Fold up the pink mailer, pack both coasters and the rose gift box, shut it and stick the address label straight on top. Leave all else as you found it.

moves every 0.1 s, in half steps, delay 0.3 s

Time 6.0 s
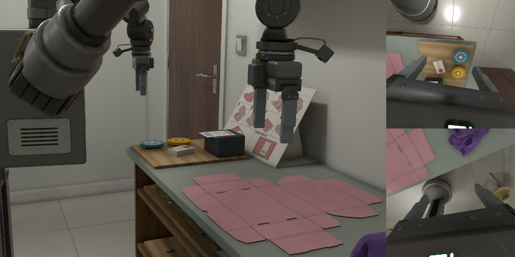C512 R537545448500600500524500403110e497466401 L457557654500600500476500597110e397467651

hold
R500494500 L500494500
R500482500e500482500 L500482500e500482500
R500464500e500464500 L500464500e500464500
R500448500e500450500 L498448499e500450500
R498440499e497446501 L498440499e498444495
R498442499e497448501 L500442500e499448496
R500450500e500452500 L500450500e501452498
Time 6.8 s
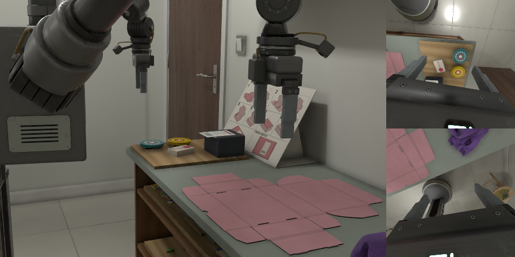C512 R537540448500600500524500403110e497460401 L457552654500600500476500597110e397461651

R500454500e500452500 L500454500e500454500
R502460501e503456499 L500460500e501456503
R500472500e505464498 L500472500e502464507
hold
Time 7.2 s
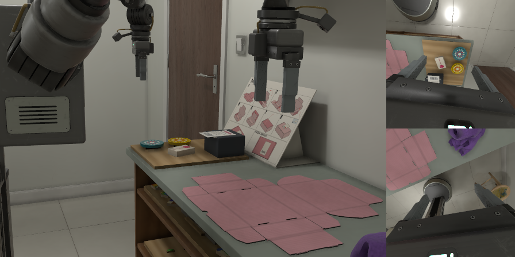C512 R537530448500600500524500403110e497451401 L457541654500600500476500597110e397451651

hold
hold
hold
hold
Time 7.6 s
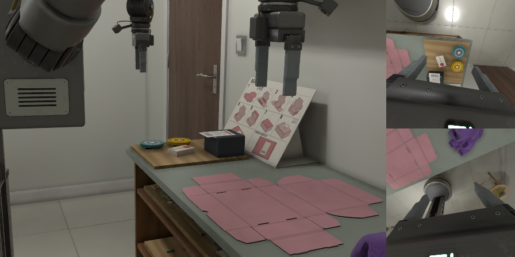C512 R537526448500600500524500403110e498446401 L456537654500600500476500597110e397447652

B500500501
B501500510
B502500527
R501500503 L499500502 B503500544
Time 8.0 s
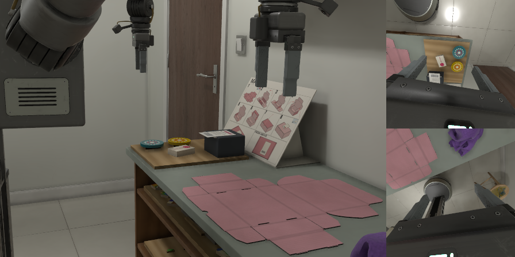C512 R537525448500600500524500403110e498446401 L456537654500600500476500597110e397447651

B503500552
R500498506 L496502505 B503500547
B502500532
R499500496
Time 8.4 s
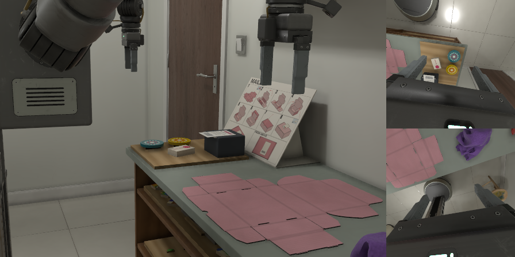C512 R544526463500600500534500406110e509446412 L442537659500600500466500594110e383447650

L504496493
R501500492
hold
hold
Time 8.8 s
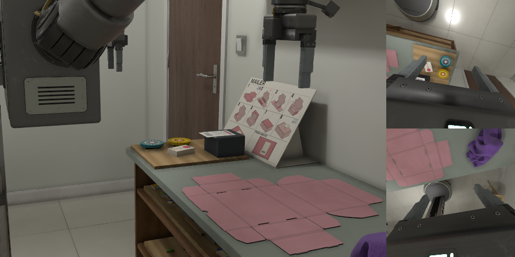C512 R547525471500600500539500408110e515446418 L433537661501600500461500592110e375447649

hold
hold
hold
hold
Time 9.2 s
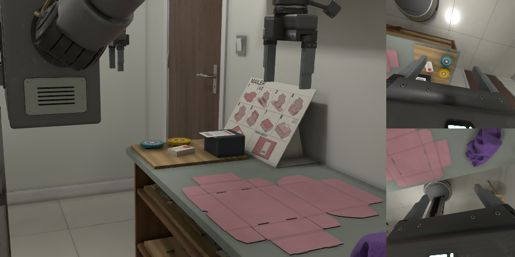C512 R547525471500600500539500408110e515446417 L434537661500600500461500592110e376447649

hold
hold
hold
L499502502
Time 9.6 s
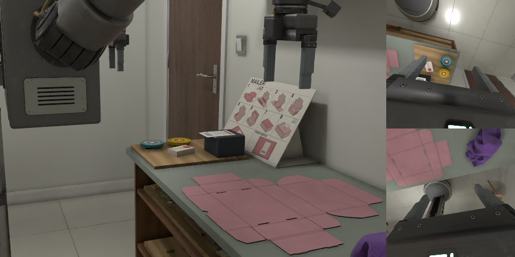C512 R547525470500600500539500408110e515446418 L434537661500600500461500592110e376447649

L499506502499500497500
L497516508496500492500
L496526511494500487500
L497540516491500482500
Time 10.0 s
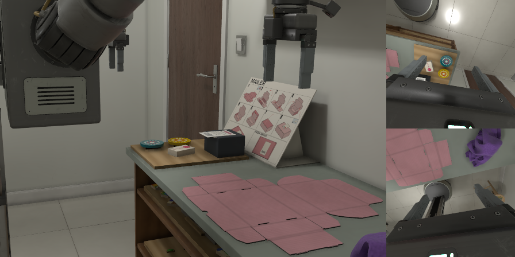C512 R547525470500600500539500408110e515446418 L434537661501600500461500592110e376447649

L501554515488500479500
L511566512487502476500e452596534
L521580505486506474500e457616538
L538590494484510471500e470630538
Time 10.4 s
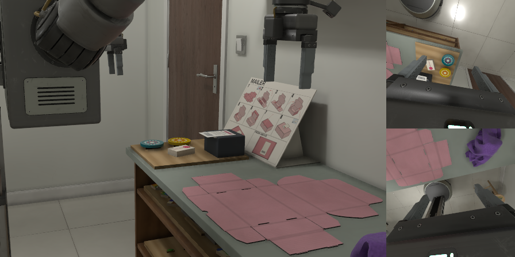C512 R547525471500600500539500408110e515446418 L434544664511599494462509592110e368457653

L555598483484514471500e489638538
L574602468484520471500e508648539
L592600453489524471500e533648534
L610594438491528471500
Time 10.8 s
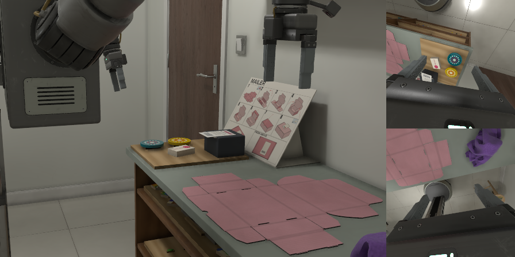C512 R546525471500600500539500408110e515446418 L441563663530594482472527592110e362481660

L623582424494532475500e576628524
L629570415496536475500e597610520
L631556408501538477500e607592514
L624542409505538479500e614572507
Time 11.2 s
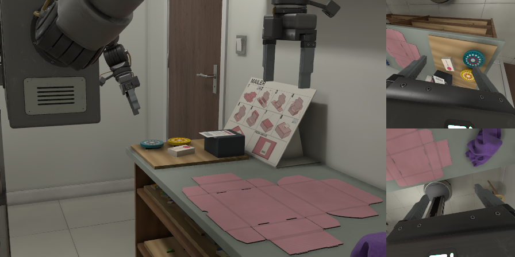C512 R547525471500600500539500408110e515446417 L459578653540587471492535593110e371507666

L616528409508538482500e614556501
L600518418510534484500e607538497
L585510425509530486500e595524495
L567506441508526488500e577516492
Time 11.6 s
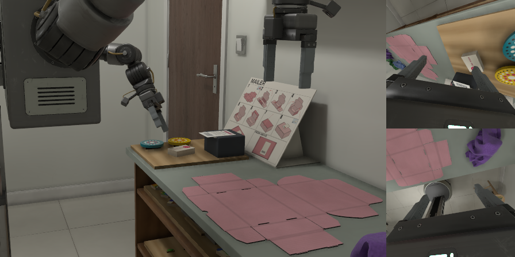C512 R547525471500600500539500408110e515446418 L483587636543582462520532592110e392523668

L550502454508520490500e560508493
L534500469506514494500e542500495
L516500484e520498498
hold
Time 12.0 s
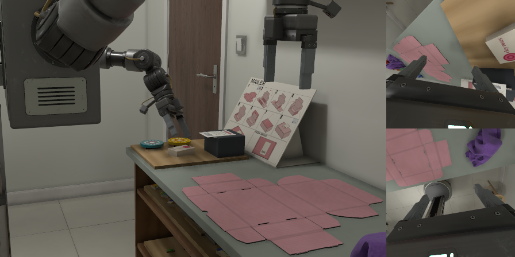C512 R547525470500600500539500408110e515446418 L497589624542581459539525589110e408526667

hold
hold
R524544517501500496485 L527502484515512499485
R549588536501500492470 L555506468528524499470
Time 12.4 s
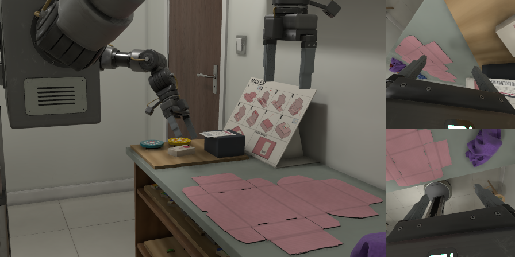C512 R547525470500600500539500408110e515446418 L499589622542581459542523588110e411526666

R569622547501500490500 L579508455536532500500
R577626547501500490467e570576547 L583510455537532502469
R572624548501500490500e571594546 L581508454540532501500
R566620548502500488481e565596550 L577506455540532501482
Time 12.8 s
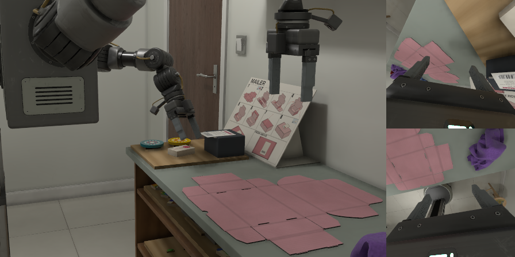C512 R553538476504600500539499408083e522453423 L507590617538586465552511585082e424527663

R563620549502500488500e559602550 L574506456538532500500e624474435
R568620549502500488484e550598551 L575506454538532500483e620458429
R570624549502502488500e543596559 L577508455538532500500e614458421
R572624548502500488483 L578508457538532500484
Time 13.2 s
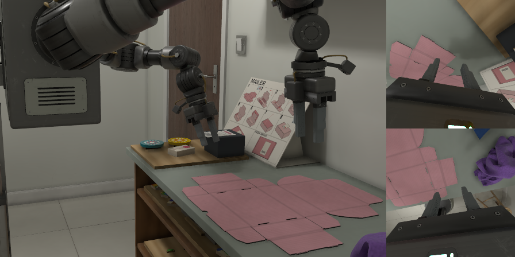C512 R566560485510600501539497408050e535470432 L522591609531593481569492572050e448524653

R568622549502500488500e528600560 L576508456538532500500e599470403
R564618547502500488488 L573510460536532500489e589466401
R550606534503500491500 L555532475527522501500e560484423
R533594520503500492491 L534560493515512499490e531516452
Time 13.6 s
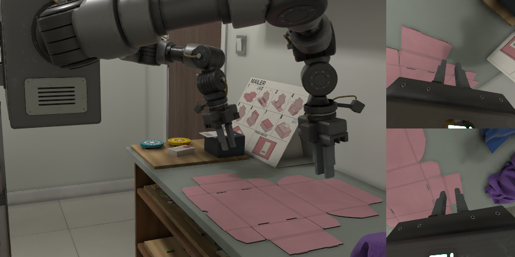C512 R579583494516599502539495408019e542488445 L537593601528596497582477552020e469517637

R522586510 L519580506509506499500
R516580510 L514582509504504499500
R511568506e497564514 L509568505503502499500
R506554502 L504554501
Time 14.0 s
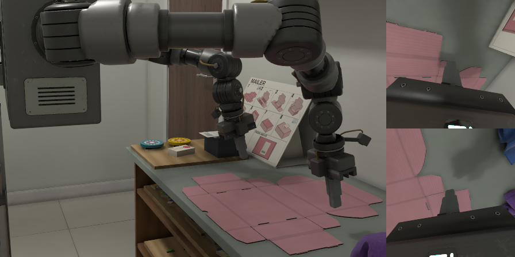C512 R587602499520598503538495408000e544502453 L545602598528596507588471539000e477518625

R501542498 L501540498
R498532499 L498532499
R497518501 L497520501500500500500
hold
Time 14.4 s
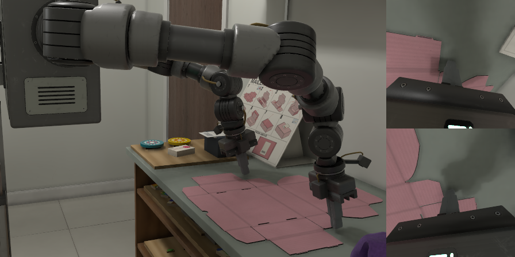C512 R588614499521598503538495408000e543512456 L547614598529595508588470537000e478525622

hold
R484506505 L486508497
R468502512 L472502495
R450500517 L456502498
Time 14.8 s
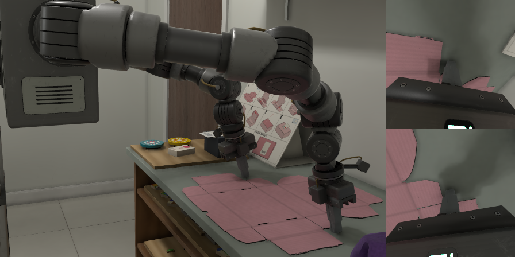C512 R588615499522598503538495408000e543513456 L547614598530595509588469537000e478525622

R440500520 L444500508
R426500523 L428500520
R416500528 L416500528
R411500531e501498504 L410502528e448496567
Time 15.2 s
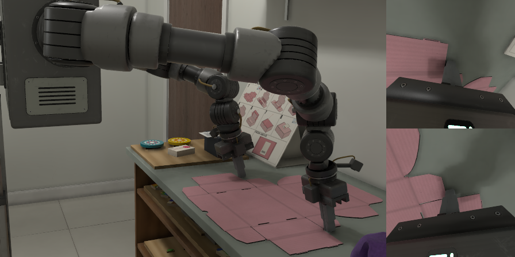C512 R582615501522598503538495408000e543513454 L541614598529595508588470537000e475526626

R410500528e501498511 L410500528
R410500528e500502519 L408500528
R412500527e499506521 L412500529
R426500523e499508523 L426502523
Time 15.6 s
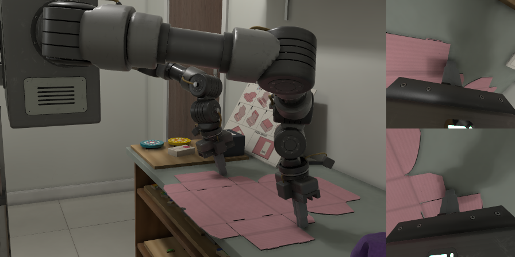C512 R566615507521598503538495408000e543513454 L525614603529595508588470537000e465525639

R447502518e499504521 L447502518
R473502510 L474502508
L490500505
hold
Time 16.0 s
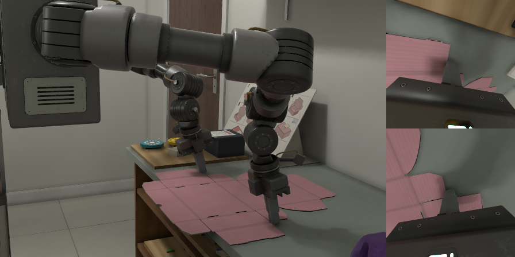C512 R552614511521598503538495408000e543514458 L511614607529595508588470537000e456525647

hold
hold
R504486499517496512500 L491476476485502499518
R509470499536494523500 L481454451470504500537
R514456496550492532500 L468454419458506500500
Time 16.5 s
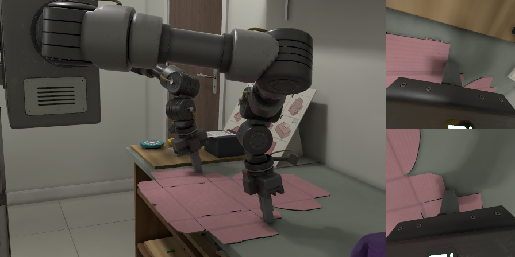C512 R550615512521598503538495408000e543513459 L509614608529595508588470537000e455525648

R514454496552490533500 L460474400458506500540
R525464502552490533500 L455492390458508500535
R534476512552490533500 L459498393456506500539
R541484516553492531500e485530459 L459498393456506500500
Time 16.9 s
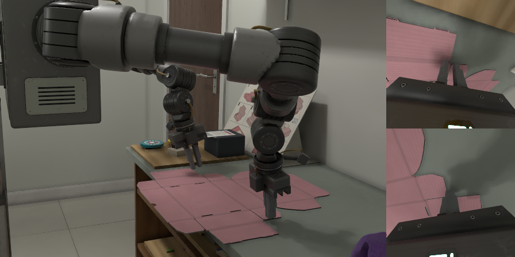C512 R552609512506597525540520411000e542513438 L505608598529595490589477540027e449525652

R543486517553492531500 L457498392456506500529
R543486517553492531500 L455494390456508500500
R543488517552490533500 L455500390458506500513e475554492
R540488518550490532500 L464514390466506499500
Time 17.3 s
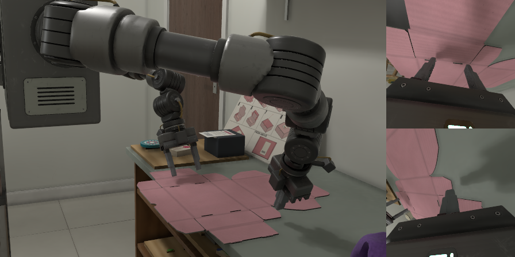C512 R558605514485582555537556426000e538518428 L498607578528589463590488541080e443533653

R540488518550492532500 L473530400475504498500
R537490515545494528500 L483530433489502494500
R532492513538494524500 L491524470499500489500
R525490513533494520500e481570604 L496518494506500483500
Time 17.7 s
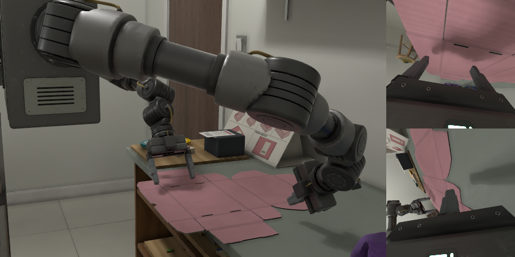C512 R566602517466555576526583451000e538529437 L490608557526577442592498539100e441544649

R514492509523496514500 L496516499510500472500
R502498505 L496512499514500458500
R495502515 L496510499518500453500
R486506535 L496508499519500456500
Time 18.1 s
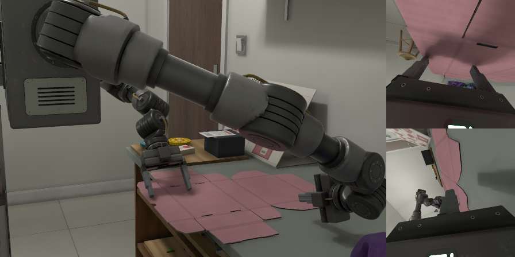C512 R572601519456529585514596475000e535542455 L489612551532574441592491538100e437551647

R475506567 L497506501514500471500
R466504594
R462500605
R461500601 L504500501499500502500
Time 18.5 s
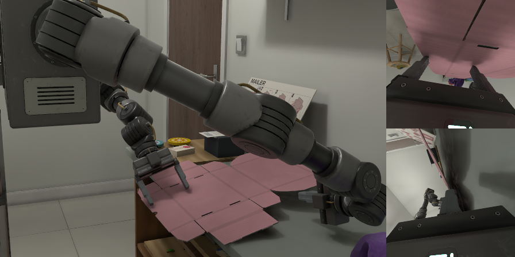C512 R570601523455526586512597477000e535543457 L488614550552569449585462535100e425560646

R472496569 L504498499492500518500
R485492531 L504496499483500538500
R495494502 L504498501477500554500e582436509
R490494492500498500500 L503502503478500558500
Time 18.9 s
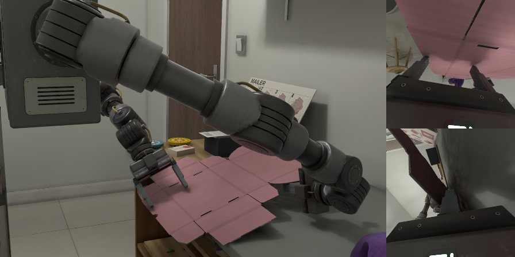C512 R563601542455526586512597477000e535543462 L488614551553568449585460535100e426559646

R467478485500490500500 L501508503485500544500
R443456476500478500500 L501514503493500525500
R419454466495468496500
R407468462488464492500
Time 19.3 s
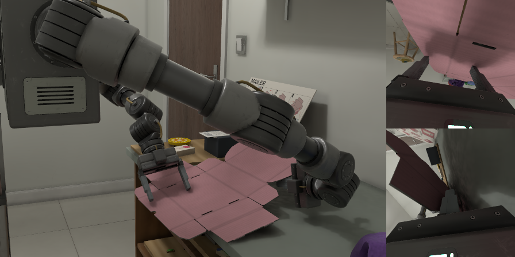C512 R561600543455526585512597477000e536541458 L489612551531573439592492538099e439549648

R405498461483470488500
R410518465481480487500
R425534472483490488500
R443540476483496488500
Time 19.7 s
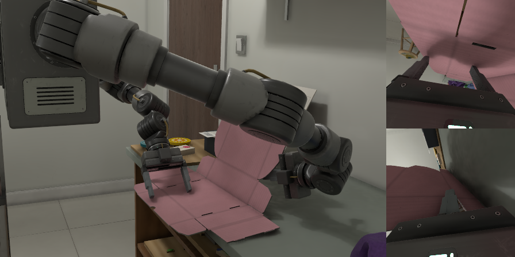C512 R546593537441532574520595475000e539531447 L489613551528573438592497538099e439549647

R458540481485498488500
R467534485487498489500
R472528488489500490500
R476526490490500492500
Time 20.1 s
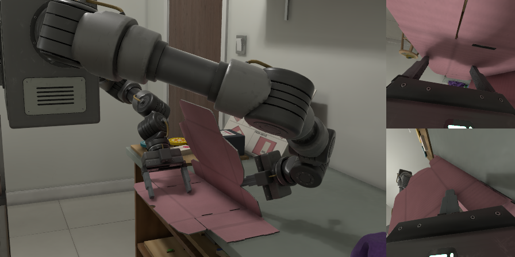C512 R532599531440546566531589466000e539530440 L489613551528573438592497538100e439549647

R482522492
L499512502
hold
hold
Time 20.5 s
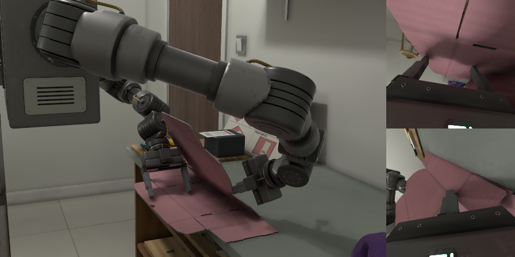C512 R529602530443552563536585462000e538529438 L489613551528573438592497538100e439549647

hold
hold
hold
hold
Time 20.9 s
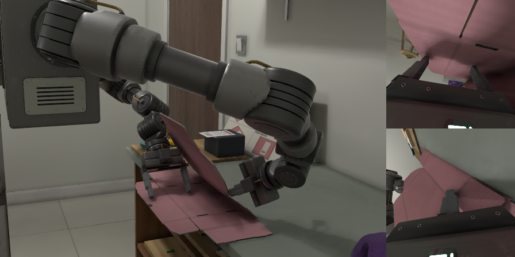C512 R528603530443553563536585462000e538530438 L489613551528573438592497538100e439549647

hold
hold
hold
hold
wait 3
